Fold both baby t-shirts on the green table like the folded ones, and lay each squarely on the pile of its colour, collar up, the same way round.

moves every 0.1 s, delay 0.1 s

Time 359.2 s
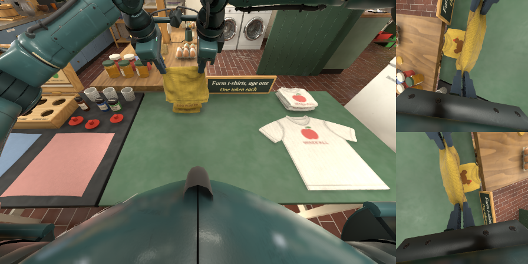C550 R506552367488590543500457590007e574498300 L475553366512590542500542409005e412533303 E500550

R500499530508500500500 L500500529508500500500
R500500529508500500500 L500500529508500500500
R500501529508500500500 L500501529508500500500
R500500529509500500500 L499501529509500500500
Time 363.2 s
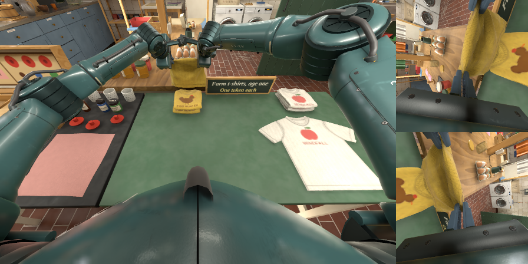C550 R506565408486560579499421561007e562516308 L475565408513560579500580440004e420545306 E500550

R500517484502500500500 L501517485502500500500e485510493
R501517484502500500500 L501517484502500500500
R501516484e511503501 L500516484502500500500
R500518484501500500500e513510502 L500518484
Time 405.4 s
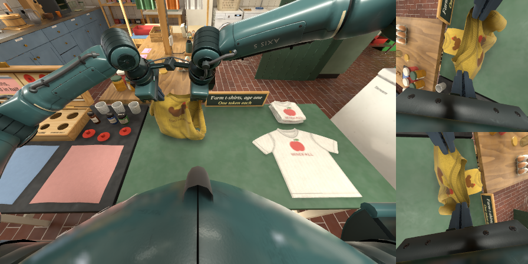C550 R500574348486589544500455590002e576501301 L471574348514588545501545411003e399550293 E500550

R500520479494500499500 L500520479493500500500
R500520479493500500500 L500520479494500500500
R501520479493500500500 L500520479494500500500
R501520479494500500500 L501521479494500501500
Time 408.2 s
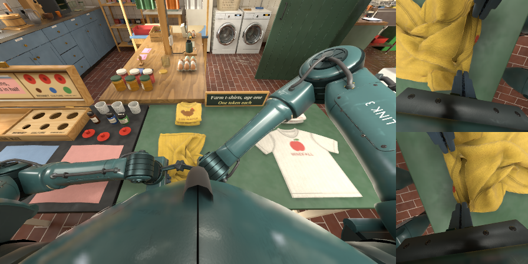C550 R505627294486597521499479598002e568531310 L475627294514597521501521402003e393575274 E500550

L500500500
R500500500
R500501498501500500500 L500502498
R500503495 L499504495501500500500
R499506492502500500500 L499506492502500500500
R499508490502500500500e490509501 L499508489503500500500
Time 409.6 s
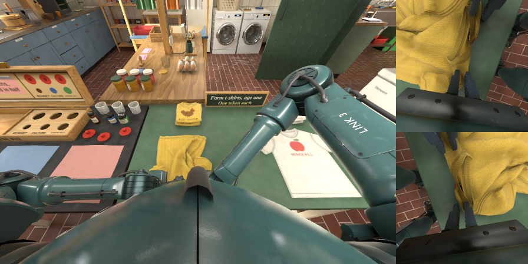C550 R504633286486596525500474597013e563539310 L475633286514596526501526403013e392579268 E500550

hold
B495500500
B484500500
R500500499501500500500 B471500500
R500499498 B465500500
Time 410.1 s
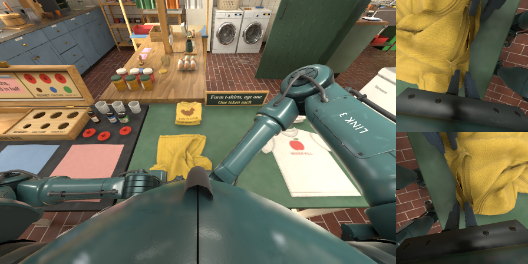C550 R504633286486596525500475597013e563539308 L475633286514596525501525403013e392579266 E500550

B470500500
B485500500
L500501502500500500500
hold
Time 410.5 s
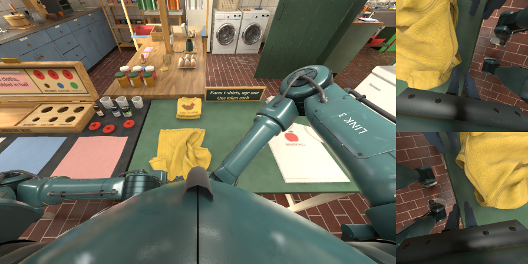C550 R504633287486595526500473596013e562539311 L475633287514596526501526403013e392579269 E500550

hold
hold
hold
hold
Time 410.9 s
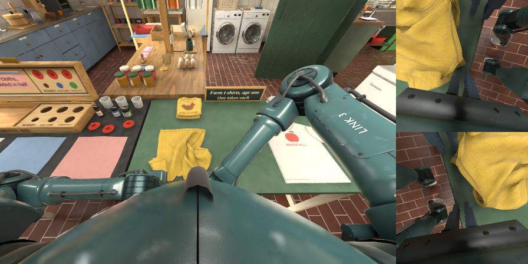C550 R504633287486596526500474596013e562539310 L475633286514596526501526403013e392579269 E500550

R500492503498502501504 L501494501497500501504
R501484506496505501507 L502488503495500503507
R503477512495508501500 L504482507494500504500
R504474516494511501500 L505480509494500504500
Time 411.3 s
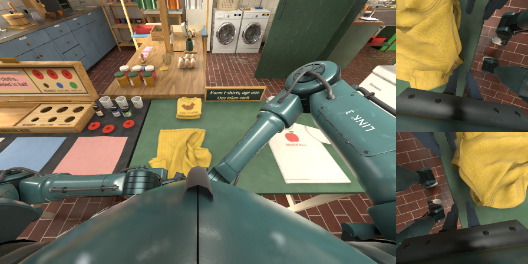C550 R504629288486596523505477597020e567534310 L475630287511597521500521402020e395578273 E500550

R504477518495514501500 L507481509496500503500
R504482519496516500500e511483497 L508485510498501502500
R505484522496517499500 L509487512499502502500
R506482527496517499500 L511487514499502503500
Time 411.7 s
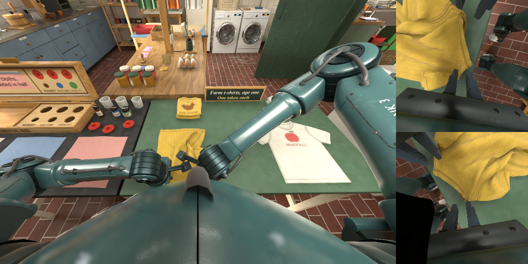C550 R506620296490598519525484595020e573526309 L478623291507598516498516401020e400577280 E500550

R507482531496516499500 L515485516
R507481533496517500500 L517485516500502502500
R508481533496517500500 L517485516499502502500
R508483532496516499500 L518485515499502502500e522488523
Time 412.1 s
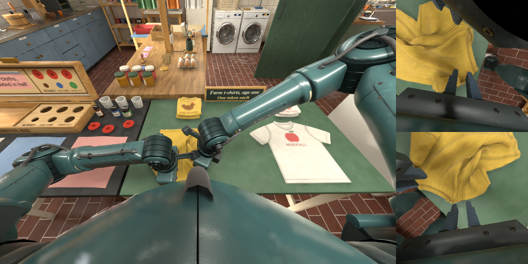C550 R509612310495599514548490587020e580522307 L484616298504599515495515401020e410576288 E500550

R507484532496517499500 L519485514499502502500e521481525
R507486529496517499504 L518486512500501502504e521477524
R506489525497517499500 L517487509499501502500e519479520
R505491522497517499500 L517488506498502501500e518480517
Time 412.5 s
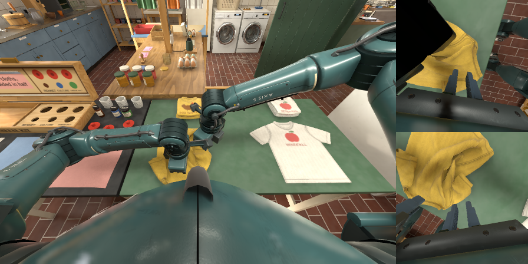C550 R513605322499600509568494573024e582520306 L492610303501599514492514401024e418568298 E500550

R504492520497517500500 L518489505497502500500e517486513
R504493518496516500500 L518490505497501500500e518491510
R504493517496517500500 L519490505497501500500e518487511
R504493517497517500500 L520490505497502500500e518482512
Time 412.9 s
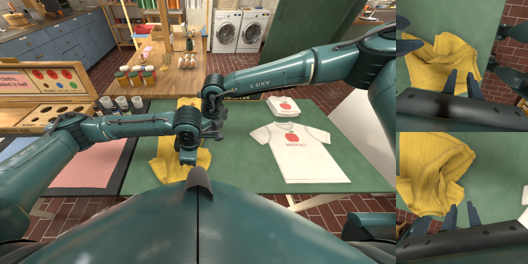C550 R515602331502600503584497554024e581520306 L499606306500600510490510401024e426562303 E500550

R503494517497517500500 L521490504497502500500
R504495516497517500500 L521491503497502500500
R504495515496517500500 L522491503497501500500
R503495515496517499500 L522491503497501500500
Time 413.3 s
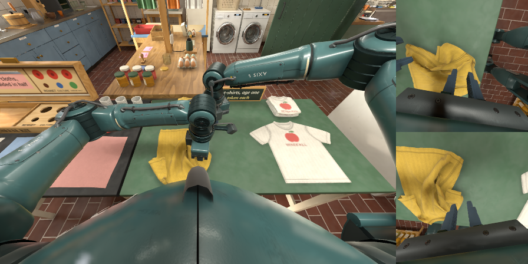C550 R516599338501600498595500531024e580521307 L509602307500600505487505401024e435558307 E500550

R503496515497517499500 L523492502497502500500
R503497513497516500500 L522492502497502500500
R503498510497513500500 L519493501e517492503
R502499507498509500500 L514495501499501499500e512490503
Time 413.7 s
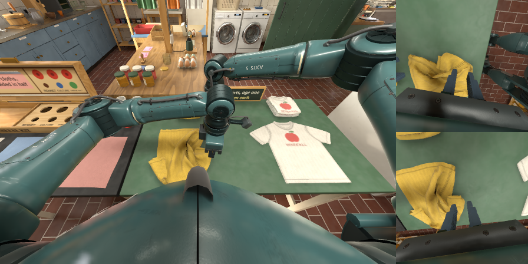C550 R518598344500600492600500507024e578522307 L518598308499600501485500401024e445555308 E500550

R500500503499505500500 L507498500e505493502
R500500501
hold
hold
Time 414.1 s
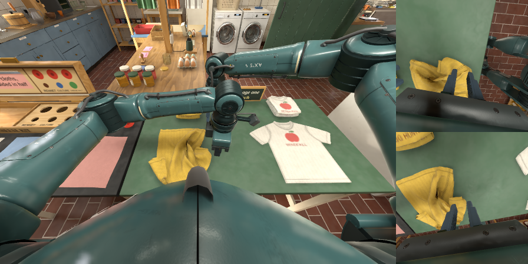C550 R518598345500600491600500500024e578522307 L521597308500600500484500401024e446553309 E500550

hold
hold
L500500501
hold
L500500501
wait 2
B501501500
B508505501
